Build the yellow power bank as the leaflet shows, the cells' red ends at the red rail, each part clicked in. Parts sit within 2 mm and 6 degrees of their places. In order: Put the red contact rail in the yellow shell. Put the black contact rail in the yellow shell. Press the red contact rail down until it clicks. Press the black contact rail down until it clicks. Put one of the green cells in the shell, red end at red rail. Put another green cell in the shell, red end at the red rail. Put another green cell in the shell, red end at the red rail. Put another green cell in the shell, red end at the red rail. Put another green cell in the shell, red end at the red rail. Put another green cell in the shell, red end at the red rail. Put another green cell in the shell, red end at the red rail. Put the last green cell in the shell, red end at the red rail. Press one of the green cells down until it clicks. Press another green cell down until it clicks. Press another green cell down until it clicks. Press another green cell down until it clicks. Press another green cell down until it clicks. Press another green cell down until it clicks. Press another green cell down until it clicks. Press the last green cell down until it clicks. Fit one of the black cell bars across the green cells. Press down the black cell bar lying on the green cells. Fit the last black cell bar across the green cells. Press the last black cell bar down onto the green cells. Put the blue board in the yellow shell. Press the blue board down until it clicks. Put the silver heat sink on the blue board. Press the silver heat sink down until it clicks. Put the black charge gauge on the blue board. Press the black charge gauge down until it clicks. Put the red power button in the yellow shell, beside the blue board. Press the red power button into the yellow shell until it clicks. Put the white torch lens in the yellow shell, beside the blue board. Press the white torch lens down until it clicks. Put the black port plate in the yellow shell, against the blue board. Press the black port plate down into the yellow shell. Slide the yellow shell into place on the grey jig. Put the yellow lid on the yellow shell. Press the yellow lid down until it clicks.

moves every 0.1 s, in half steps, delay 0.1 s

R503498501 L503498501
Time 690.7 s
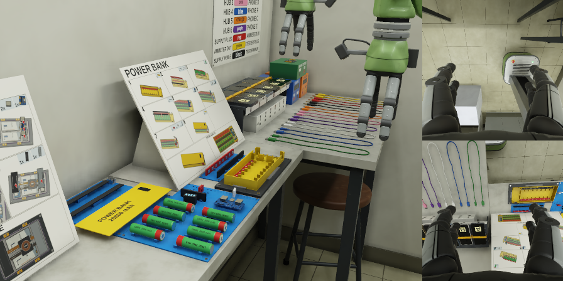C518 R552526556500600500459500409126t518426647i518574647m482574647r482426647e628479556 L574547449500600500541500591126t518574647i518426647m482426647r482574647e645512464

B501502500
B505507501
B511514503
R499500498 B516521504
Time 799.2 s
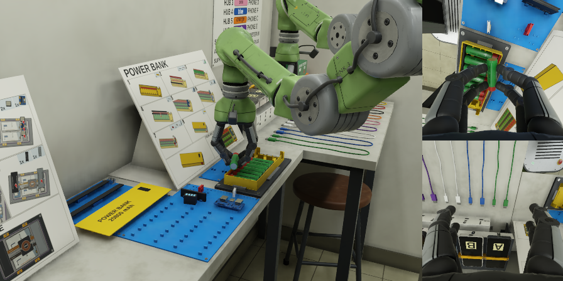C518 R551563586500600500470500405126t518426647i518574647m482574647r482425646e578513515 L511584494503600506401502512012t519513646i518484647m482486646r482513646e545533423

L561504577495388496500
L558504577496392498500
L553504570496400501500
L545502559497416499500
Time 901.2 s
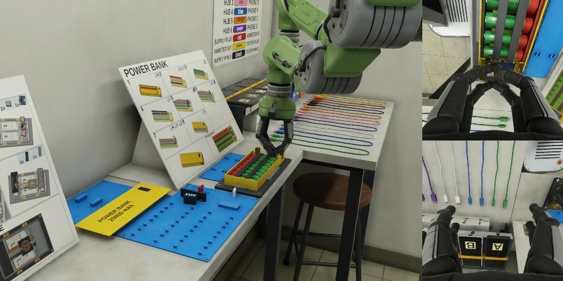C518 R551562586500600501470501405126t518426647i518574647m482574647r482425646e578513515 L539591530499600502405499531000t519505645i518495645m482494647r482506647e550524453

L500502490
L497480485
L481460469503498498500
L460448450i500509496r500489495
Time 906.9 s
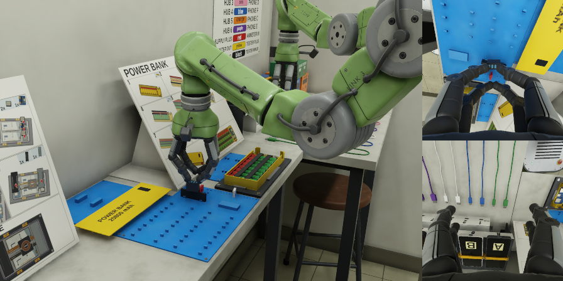C518 R551563586500600500470500405126t518426647i518574647m482574647r482425646e578513515 L491583471502599510402499522010t519514646i518487645m482496646r482507646e544538412

L569488600499508498500
L575494609499510498500
L576498610502510499500
L575502609503510501500
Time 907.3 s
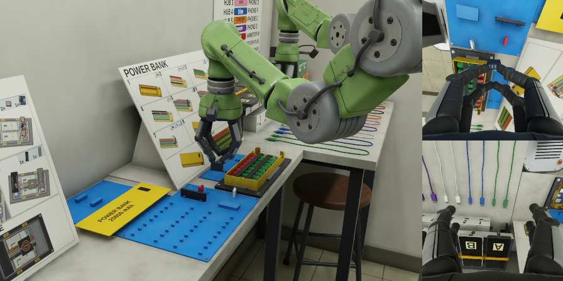C518 R551563586500600500470500405126t518426647i518574647m482574647r482425646e578513515 L505580491502600508404500528010t519514646i518487645m482496646r482507646e543535422

L575504606502510499500
L573504603502508499500
L569504600504508499500
L562504591504508499500
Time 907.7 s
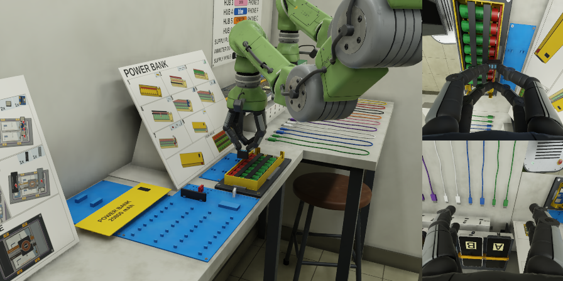C518 R551563586500600500470500405126t518426647i518574647m482574647r482425646e578513515 L520581514503600508406500534010t519514646i518487645m482496646r482507646e544531438

L552504576503508501500
L537502550
L520500525
L508500509
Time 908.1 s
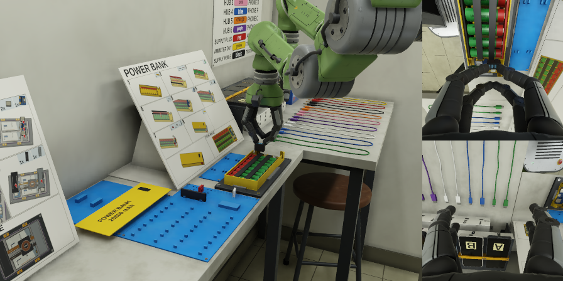C518 R551563587500600500470500405126t518426647i518574647m482574647r482425646e578513515 L531582531503600508408500539010t519514646i518487645m482496646r482507646e546525450

hold
L501498497502502499500
hold
hold
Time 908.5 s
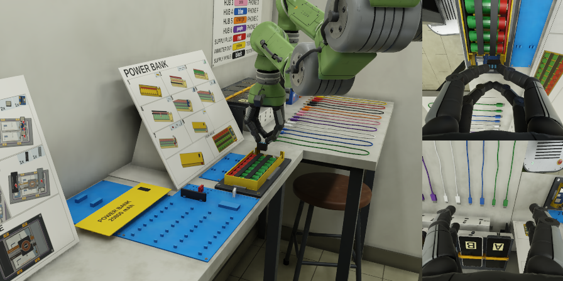C518 R551563586500600500470500405126t518426647i518574647m482574647r482425646e578513515 L532582532504600509408500540010t519514646i518487645m482496646r482507646e547524451

hold
hold
hold
L502500496503498501500
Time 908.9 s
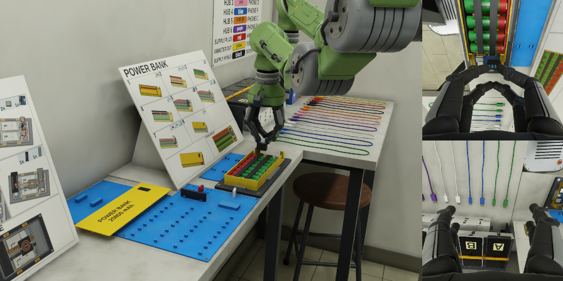C518 R551563586500600500470500405126t518426647i518574647m482574647r482425646e578513515 L532582532504600509408500540010t519514646i518487645m482496646r482507646e546524451

L504504495
L504512495
L503520498501500502500
L502524499
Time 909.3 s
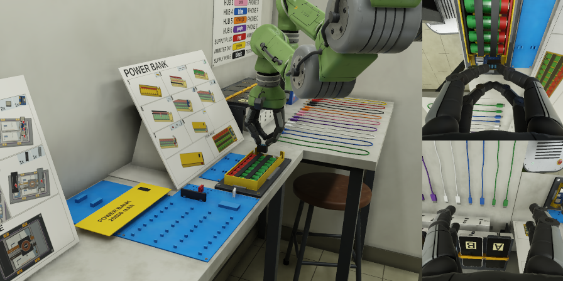C518 R551563586500600500470500405126t518426647i518574647m482574647r482425646e578513515 L533584532503599510408499539010t519514646i518487645m482496646r482507646e547525450

L501522497
L501512497
hold
hold
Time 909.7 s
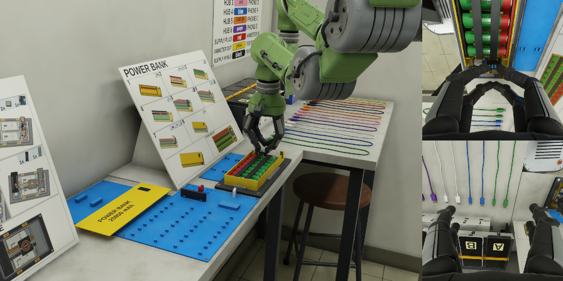C518 R551563586500600500470500405126t518426647i518574647m482574647r482425646e578513515 L533588532503599510408499539010t519513646i518487645m482496646r482507646e547526450

Lm500512494
Lt500496498i500506497m500507496r500493496
Lt499500500i500501500m500496499r500502499
Lt500503501i500497501m500489500r500509501
Li500496501m500489501r500509501
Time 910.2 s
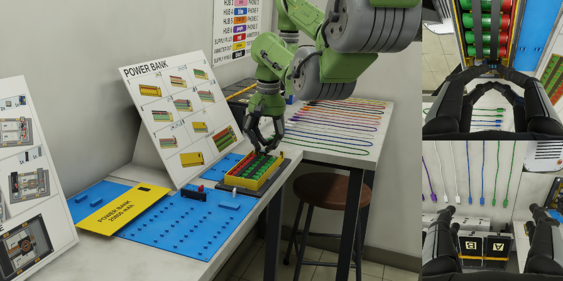C518 R551563586500600500470500405126t518426647i518574647m482574647r482425646e578513515 L533588532503599510408499539011t518514646i518487645m482495646r482508645e547526450

L501500497i500496501
Li500498501
L501496497
L502492499
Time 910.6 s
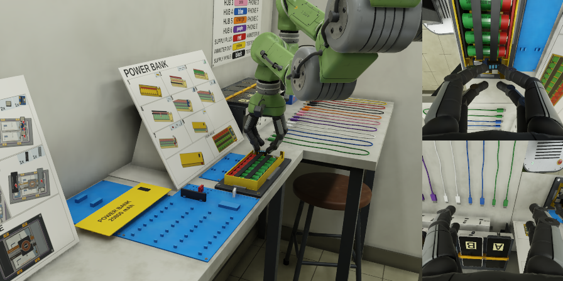C518 R551563586500600500470500405126t518426647i518574647m482574647r482425646e578513515 L533588532503599510408498539017t518516646i518483646m482484646r482516646e547526450

L500494500496500501500
L500496500491500501500
L501498502489500502500
L501498502491500504500
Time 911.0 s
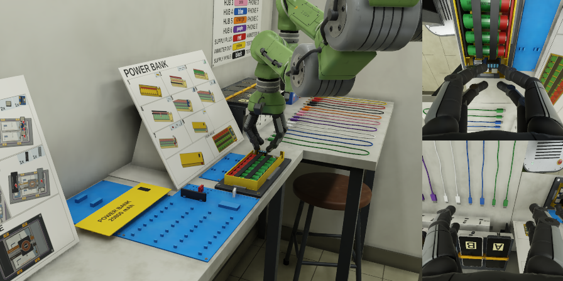C518 R551563586500600500470500405126t518426647i518574647m482574647r482425646e578513515 L533587532503600507408499539017t518516646i518483647m482484646r482516646e547524452

L500498500494500502500
hold
hold
Lt500498500i500503500m500503500r500498500
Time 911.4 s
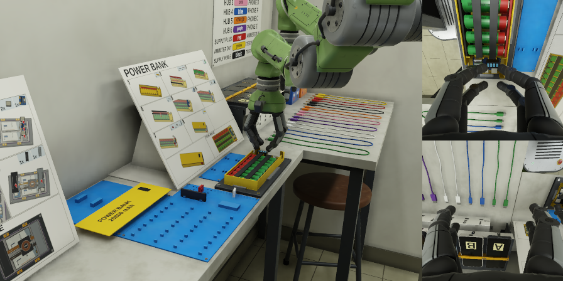C518 R551563586500600500470500405126t518426647i518574647m482574647r482425646e578513515 L532587533501600502408500539017t518516646i518483647m482484646r482516646e547522455

Lt500495500i500505500m500505500r500496500
Li500505500r500496500
Lt500495500i500505500m500505500r500495500
Lt500495500i500505500m500505500r500495500
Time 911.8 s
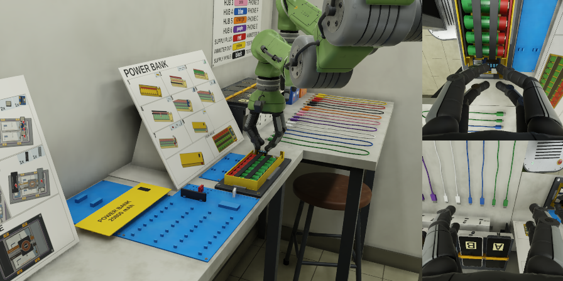C518 R551563586500600500470500405126t518426647i518574647m482574647r482425646e578513515 L532587532501600502408500539011t518513646i518486647m482487647r482514646e547522455

Lt500495500i500506500m500505500r500495500
Lt500495500i500506500m500505500r500495500
Lm500504500r500495500
Lt500497498i500506497m500505498r500495498
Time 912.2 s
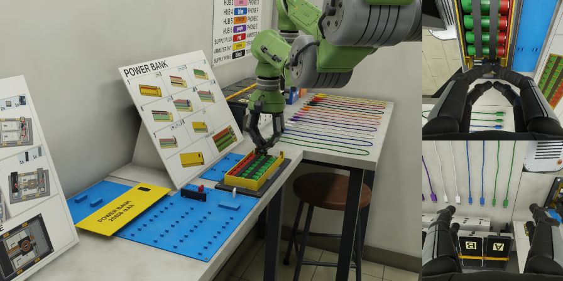C518 R551563586500600500470500405126t518426647i518574647m482574647r482425646e578513515 L532587532501600502408500539000t518507647i518493647m482493647r482508647e547522455

L501500497t500495498i500508496m500507497r500493497
L501504497r500494497
L501510497
L502518496t500492496i500512495m500511495r500490495
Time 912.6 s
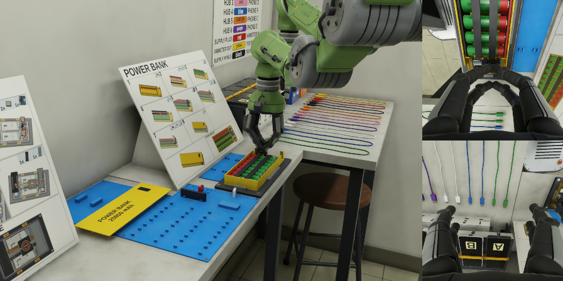C518 R551563586500600500470500405126t518426647i518574647m482574647r482425646e578513515 L532588533501600503408500539000t519506647i518494647m482494647r482507647e547522455

L502528496t500484492i500523488m500522488r500478488
L504534495t500477486i500532480m500532479r500469480
L503536493t499478487
hold
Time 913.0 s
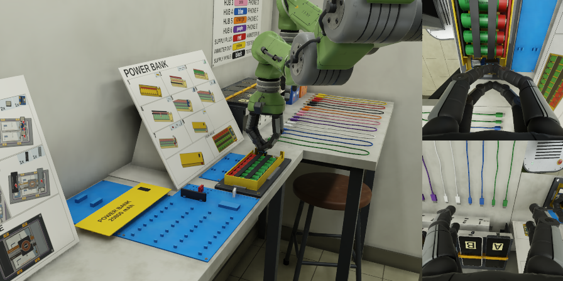C518 R551562586500600501470501405126t518426647i518574647m482574647r482425646e578513515 L532588533500600503408499539000t519505645i518495645m482496646r482505646e546520456

hold
L503530491
L503522491
L501508487501498497500
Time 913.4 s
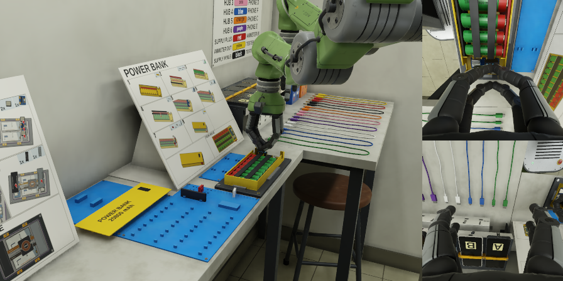C518 R551563586500600500470500405126t518426647i518574647m482574647r482425646e578513515 L532589533500600502408499539000t519504645i518495645m482496646r482505646e546520457

L494490480502492499500t499479488i500530481m500530480r500470481
L477474463502476499500t500486493i500522488m500521487r500479488
L459460448503460501500t500500498i500505496m500504496r500495496
L443468428503442501500t500509500i500492500m500491500r500508500
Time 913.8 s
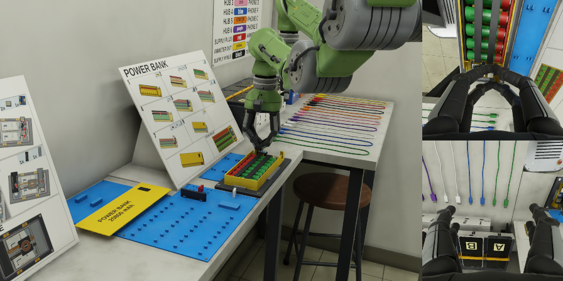C518 R551563587500600500470500405126t518426647i518574647m482574647r482425646e578513515 L528585529500600502404499528000t519505646i518495646m482495646r482506646e546524452

L428480413501428502500t500509501i500490501m500490501r500509501
L421492406501422502500
L418500406502420503500
L418506406502420503500
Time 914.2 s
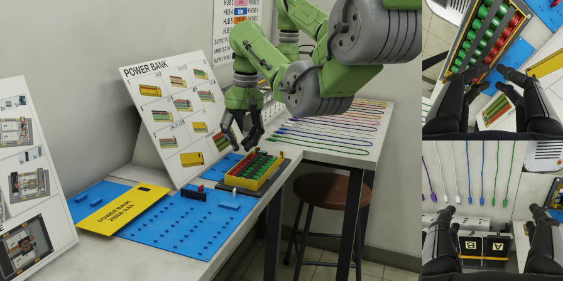C518 R551563586500600500470500405126t518426647i518574647m482574647r482425646e578513515 L513581511497600504403498476012t518514647i518486646m482486647r482514646e543531439

L419508407502422503500
L423510410504424502500
L425514413504426502500
L434514422504434502500
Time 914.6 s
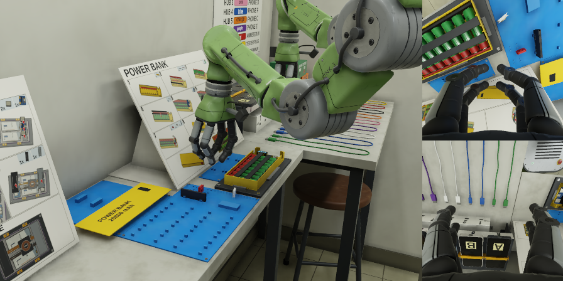C518 R551563586500600500470500405126t518426647i518574647m482574647r482425646e578513515 L496583492493600505431499428013t518515647i518485646m482485647r482515647e541536426

L447512437504448502500
L466508458501466502500
L482504478499482503500
L493500490499492503500
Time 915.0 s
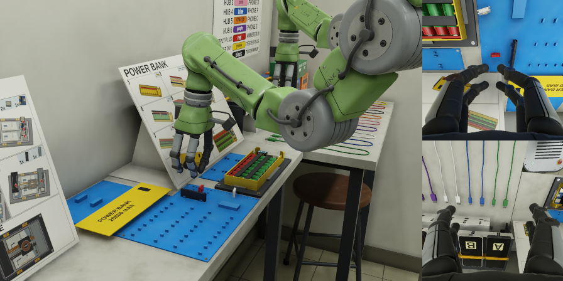C518 R551563586500600500470500405126t518426647i518574647m482574647r482425646e578513515 L486586481491600505457500410013t518515647i518485646m482485647r482515647e540538420

hold
L501500497500500500500
hold
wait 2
L508502494
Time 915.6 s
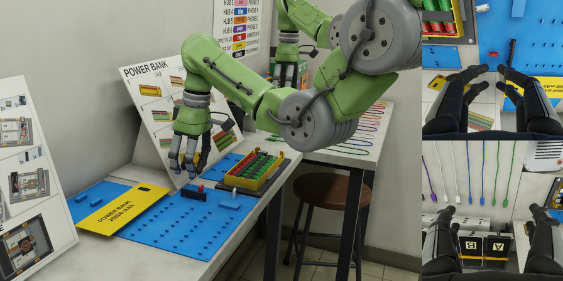C518 R551563586500600500470500405126t518426647i518574647m482574647r482425646e578513515 L485586480490599504461500408013t518515647i518485646m482485647r482515647e540539419

L515508490500498500500
L516520489
L515526490500498500500
L511522495
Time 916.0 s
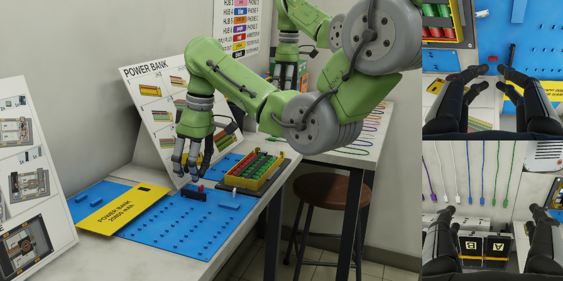C518 R551563586500600500470500405126t518426647i518574647m482574647r482425646e578513515 L487588478490599504461500408013t518515647i518485646m482485647r482515647e542540418

L503514498
L502506499
hold
Lt500499500m500503500r500497500
